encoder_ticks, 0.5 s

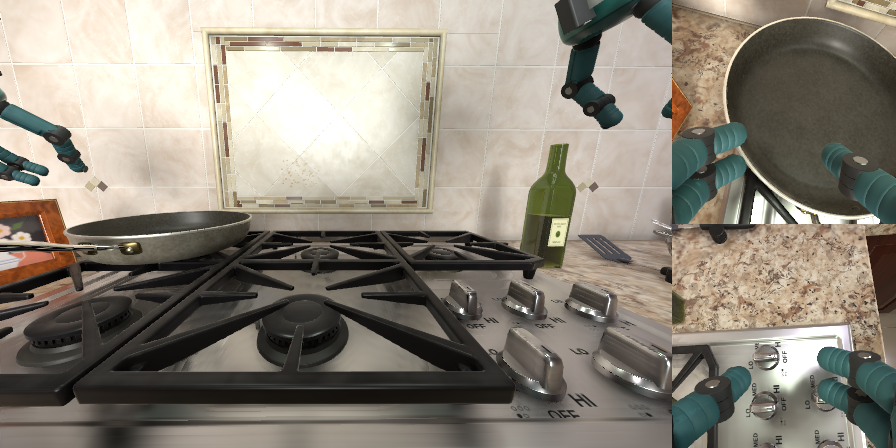R joints 134 66 -111 96 -75 104 45, 452 -318 264, 1 -48 -87, -100 0 -1, 42, tips 0 -30 146, 12 29 147, -12 29 147. L joints 80 100 -66 101 -88 49 -56, 559 439 208, 68 -9 -72, 7 -98 19, 48, tips 0 33 145, 12 -32 146, -12 -32 146. Torso joints 483. Base. Head 0 10. Camera 202 1 185, 98 0 -18, 0 -100 0
3577,2803,787,3141,1196,3228,2559,42,0,-30,146,12,29,147,-12,29,147,2963,3183,1296,3195,1052,2604,1410,48,0,33,145,12,-32,146,-12,-32,146,483,0,0,2048,2048,2166

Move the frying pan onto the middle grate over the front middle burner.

3576,2800,787,3138,1197,3228,2559,42,0,-30,146,12,29,147,-12,29,147,2962,3182,1295,3191,1053,2603,1407,48,0,33,145,12,-33,146,-12,-33,147,483,-69,-71,2056,2047,2166
